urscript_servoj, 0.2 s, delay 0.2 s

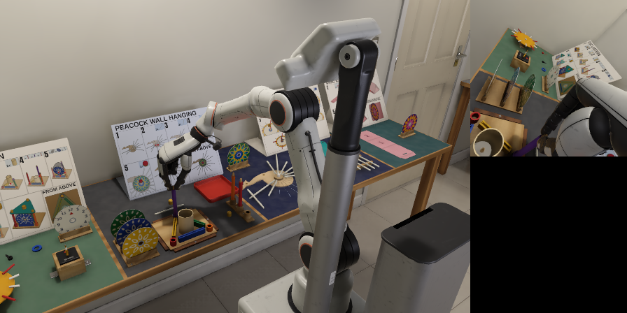R joints 1 24 94 31 67 -117, 658 140 153, 5 8 -100, 34 94 10, 0, tips 21 53 176, 23 77 179, 9 62 94, -14 58 84, -31 58 76. Torso joints 463. Base. Camera -440 625 923, 73 -49 -48, -55 -84 2
servoj([0.0250, 0.4190, 1.6442, 0.5471, 1.1636, -2.0382])
rq_move(255)
set_thumb([0.021, 0.053, 0.176])
set_index([0.023, 0.077, 0.179])
set_middle([0.009, 0.062, 0.094])
set_ring([-0.014, 0.058, 0.084])
set_little([-0.031, 0.058, 0.076])
set_torso([0.463])
set_base([0.000, 0.000, 0.0000])

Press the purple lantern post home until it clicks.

servoj([0.0257, 0.4313, 1.6543, 0.5584, 1.1515, -2.0486])
set_thumb([0.022, 0.060, 0.175])
set_index([0.024, 0.068, 0.176])
set_middle([0.009, 0.063, 0.090])
set_ring([-0.015, 0.060, 0.081])
set_little([-0.030, 0.058, 0.073])
